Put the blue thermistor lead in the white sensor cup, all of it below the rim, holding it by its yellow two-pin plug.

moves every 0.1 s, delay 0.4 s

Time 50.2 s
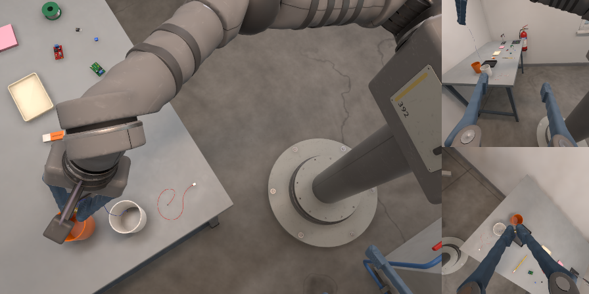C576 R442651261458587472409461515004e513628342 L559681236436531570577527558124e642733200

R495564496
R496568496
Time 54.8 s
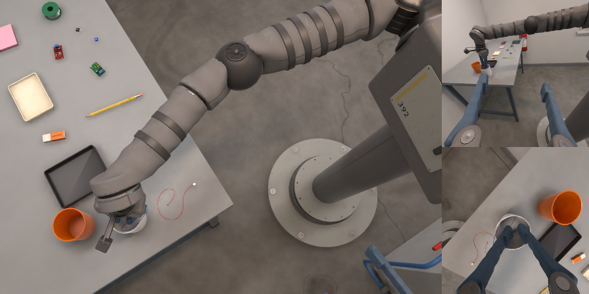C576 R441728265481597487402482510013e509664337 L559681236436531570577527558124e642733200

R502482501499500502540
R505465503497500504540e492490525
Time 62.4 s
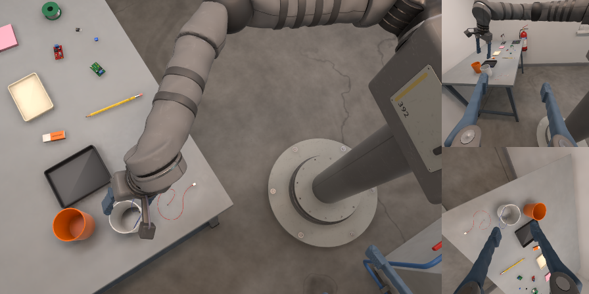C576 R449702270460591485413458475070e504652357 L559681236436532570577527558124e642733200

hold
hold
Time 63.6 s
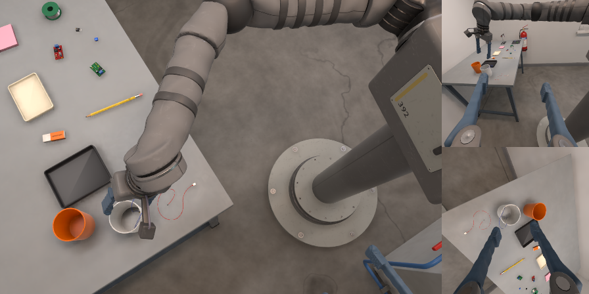C576 R449702270460591485413458475070e504652357 L559681236436531570577527558124e642733200

R504510511504487497460e498507511
R505516515506482496460
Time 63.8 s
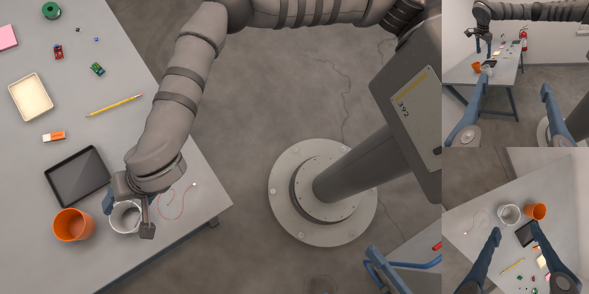C576 R449702270460591485413458475070e504652357 L559681236436531570577527558124e642733200

R506518516507480496500
R506519515507479496500
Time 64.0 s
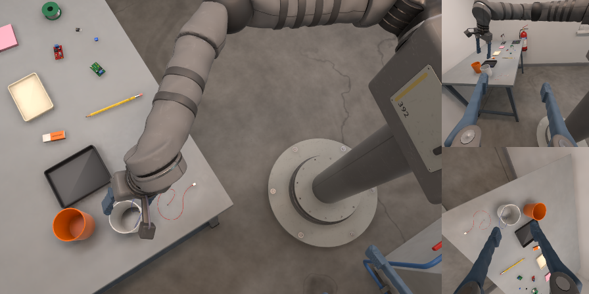C576 R450702270461591485414458472070e504652358 L559681236436531570577527558124e642733200

R506520514507479496460
R505521514508480495465
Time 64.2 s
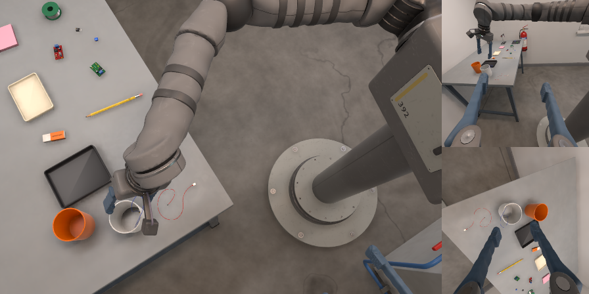C576 R450705273465592484416462461069e504653360 L559681236436531570577527558124e642733200

R504522513508480495500
R504522511508480495500
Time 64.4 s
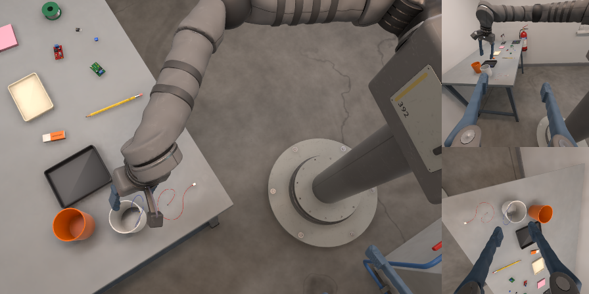C576 R451707275468593484419464453035e504654362 L559681236436531570577527558124e642733200

R504522511507480496500
R503523509506481496500
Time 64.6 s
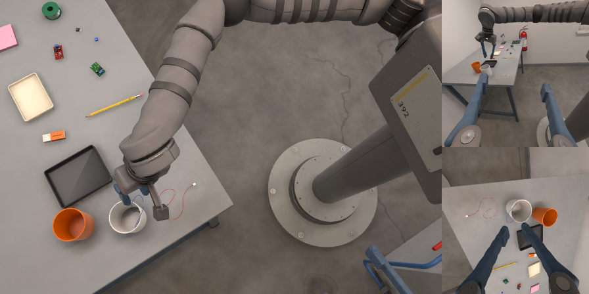C576 R452711278473595485426469440029e504655364 L559681236436531570577527558124e642733200

R503525508505484497500
R501533504504489497500
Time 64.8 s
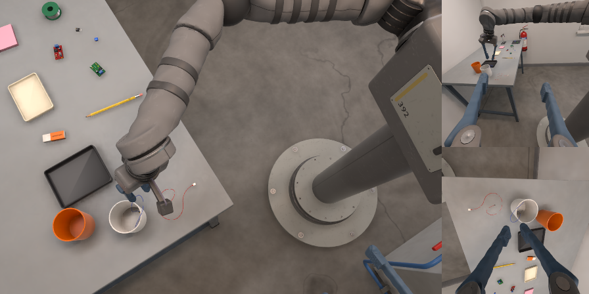C576 R453715280477596486433474431000e504655364 L559681236436531570577527558124e642733200

R500540500
R497536495
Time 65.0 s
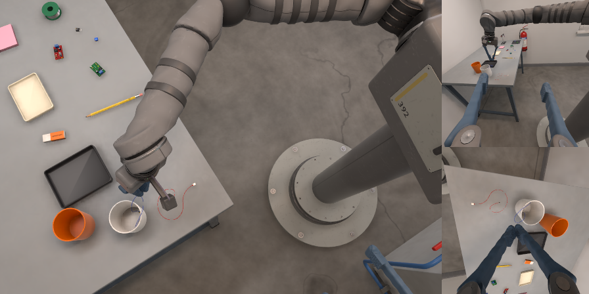C576 R453718281480597487440478423000e504656364 L559681236436531570577527558124e642733200

R495527492
R492514489
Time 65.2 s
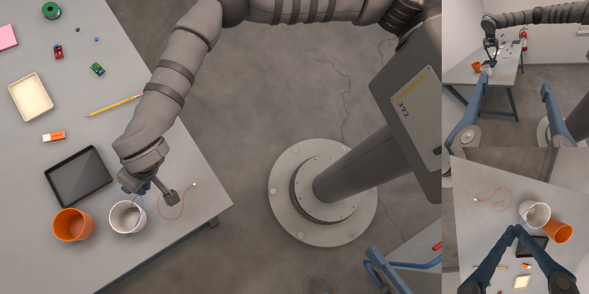C576 R454722282482598488444480420000e504658364 L559681236436531570577527558124e642733200

R491505488
R493496489
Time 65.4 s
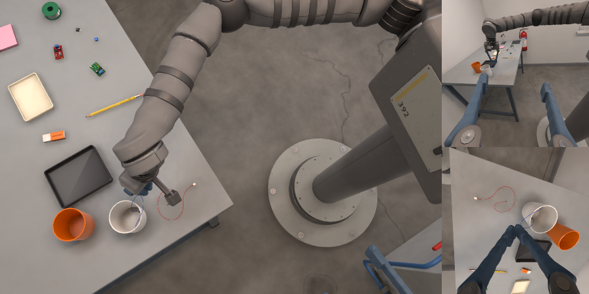C576 R453730281483598489445481418000e504661362 L559681236436532570577527558124e642733200

R495490493
R497487496
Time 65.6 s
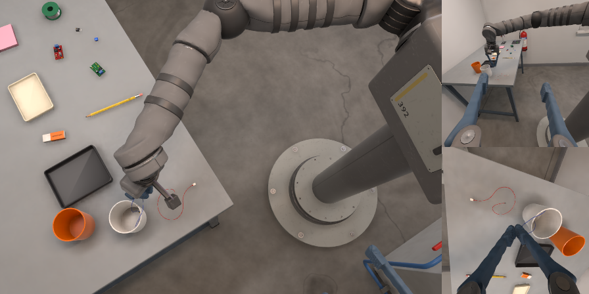C576 R452732279483598489445481418000e504663360 L559681236436532570577527558124e642733200

R497487497
R496489495
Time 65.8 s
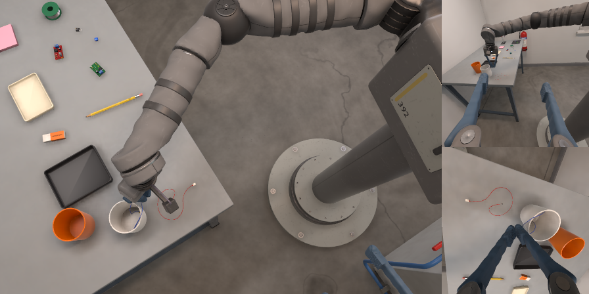C576 R451731277483598489445481419000e504663357 L559681236436532570577527558124e642733200

R495491492
R493493489
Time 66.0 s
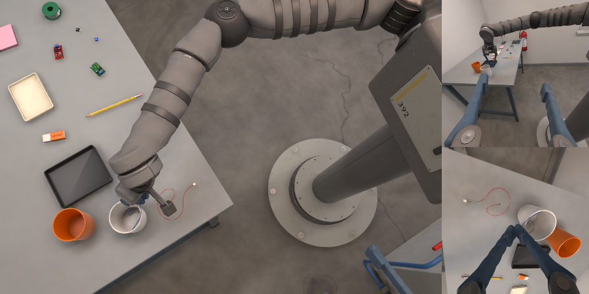C576 R450729277483598489445481419000e504662356 L559681236436532570577527558124e642733200

R491495487
R490497485
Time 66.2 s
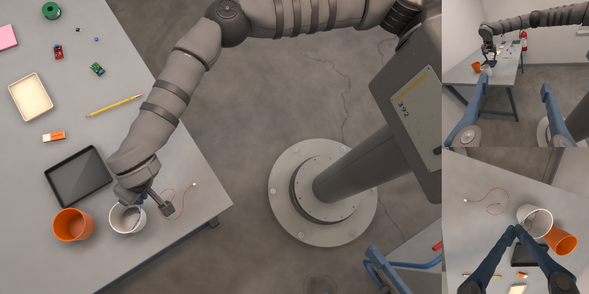C576 R450728276483598489445481419000e504661355 L559681236436532570577527558124e642733200

R489500484
R489507483
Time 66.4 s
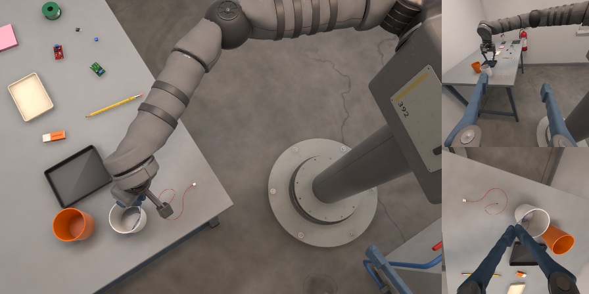C576 R449727275483598489445481419000e505660353 L559681236436532570577527558124e642733200

R489514484500500501500
R490519485
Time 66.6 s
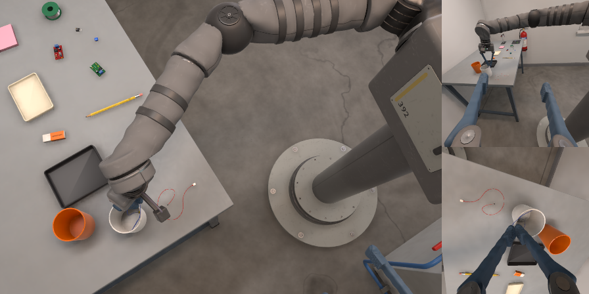C576 R447726273483598489445481419000e505660349 L559681236436532570577527558124e642733200

R491520487
R494519491
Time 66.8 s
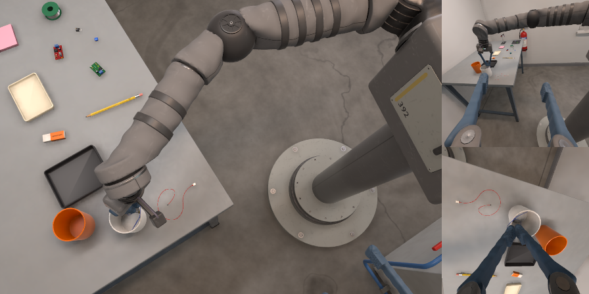C576 R446726270484598489445481419000e506660344 L559681236436532570577527558124e642733200

R496515495
R498509498
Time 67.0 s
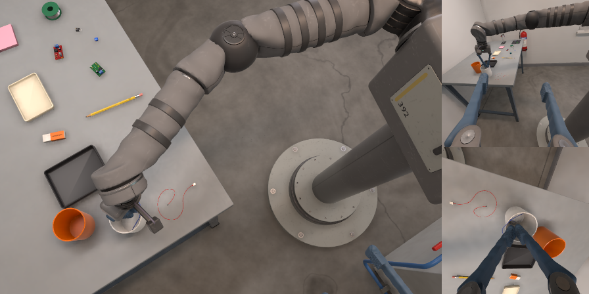C576 R443730267483598489445481419000e508662339 L559681236436532570577527558124e642733200

hold
hold
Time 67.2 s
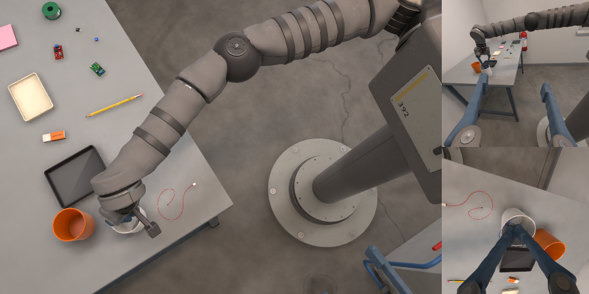C576 R443733266483598489445481419000e509664335 L559681236436532570577527558124e642733200

hold
hold
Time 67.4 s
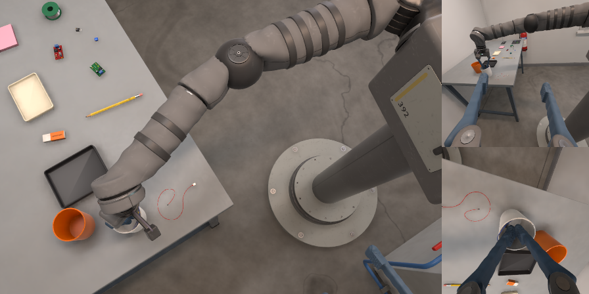C576 R442734265483598489445481419000e510665334 L559681236436532570577527558124e642733200

hold
hold
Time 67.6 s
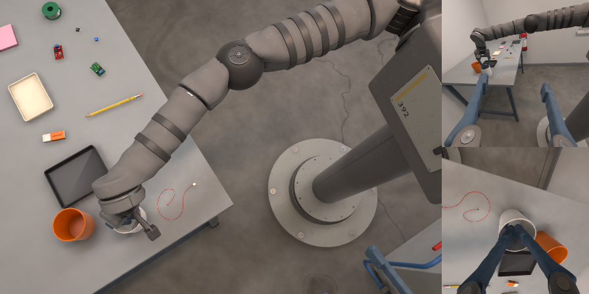C576 R442735265483598489445481419000e510665334 L559681236436532570577527558124e642733200

hold
hold
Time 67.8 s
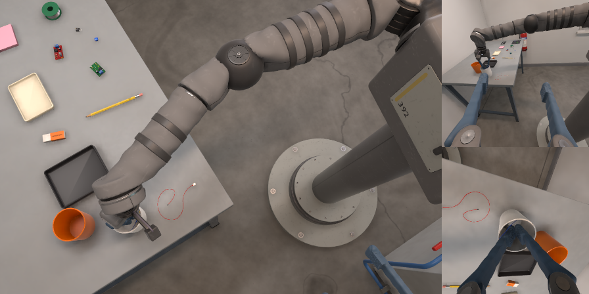C576 R442735265483598489445481419000e510665334 L559681236436532570577527558124e642733200

hold
hold
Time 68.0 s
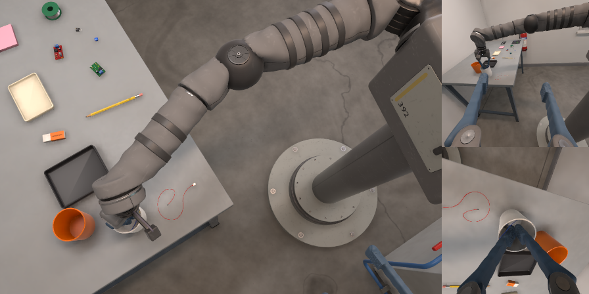C576 R442735265483598489445481419000e510665334 L559681236436531570577527558124e642733200

hold
hold
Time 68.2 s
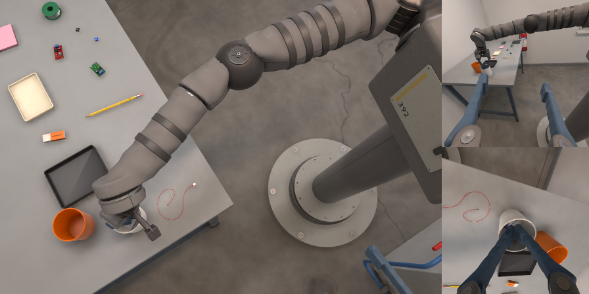C576 R442735265483598489445481419000e510665334 L559681236436531570577527558124e642733200

hold
hold
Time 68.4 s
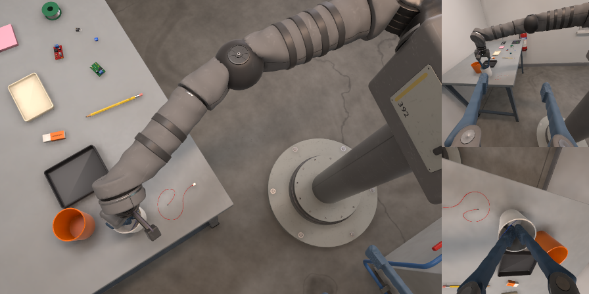C576 R442735265483598489445481419000e510665334 L559681236436531570577527558124e642733200

hold
hold
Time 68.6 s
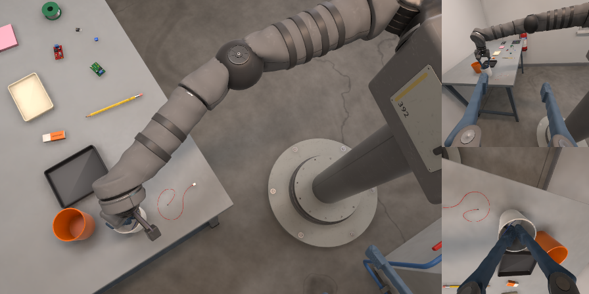C576 R442735265483598489445481419000e510665334 L559681236436531570577527558124e642733200

hold
hold
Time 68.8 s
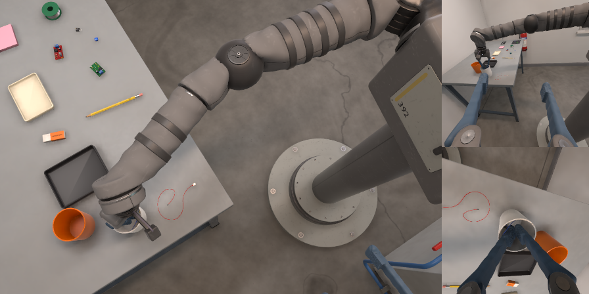C576 R442735265483598489445481419000e510665334 L559681236436531570577527558124e642733200

hold
hold
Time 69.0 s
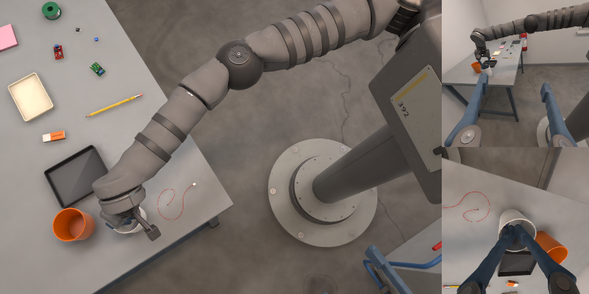C576 R442735265483598489445481419000e510665334 L559681236436531570577527558124e642733200

hold
hold
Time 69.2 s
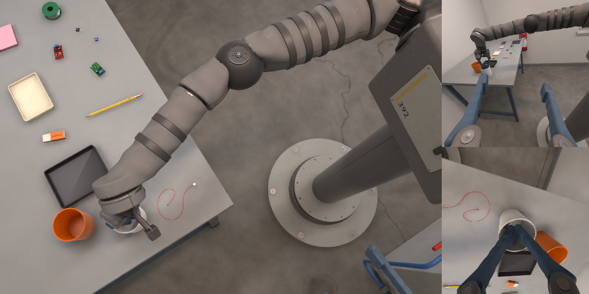C576 R442735265483598489445481419000e510665334 L559681236436531570577527558124e642733200

hold
hold
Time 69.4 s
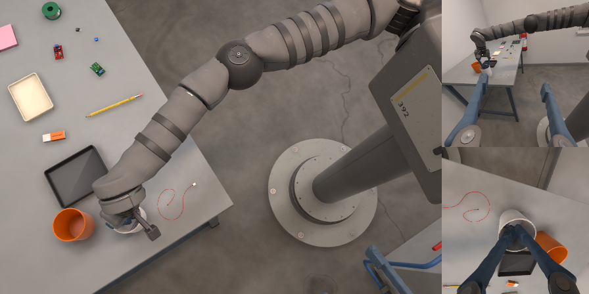C576 R442735265483598489445481419000e510665334 L559681236436531570577527558124e642733200

hold
hold
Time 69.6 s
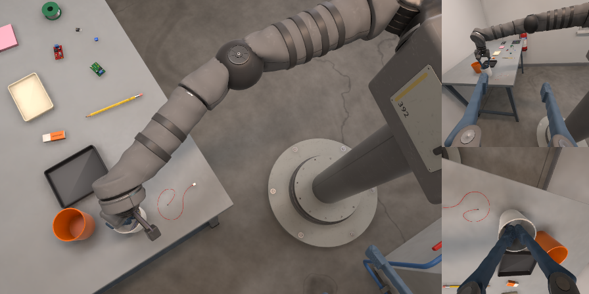C576 R442735265483598489445481419000e510665334 L559681236436531570577527558124e642733200

R499496499
R499491498
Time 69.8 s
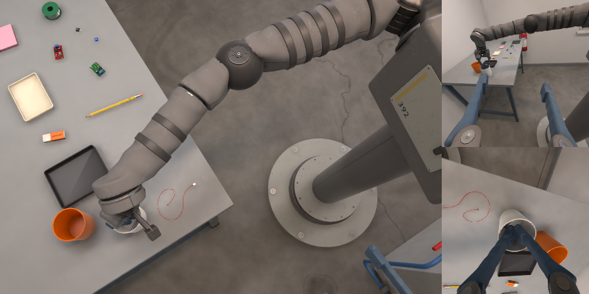C576 R442735265483598489445481419000e510665334 L559681236436532570577527558124e642733200

R498482497
R499475497
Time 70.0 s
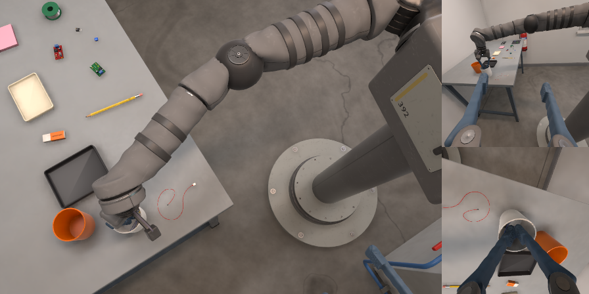C576 R442735265483598489445481419000e510665334 L559681236436532570577527558124e642733200

R499464499
R501458501
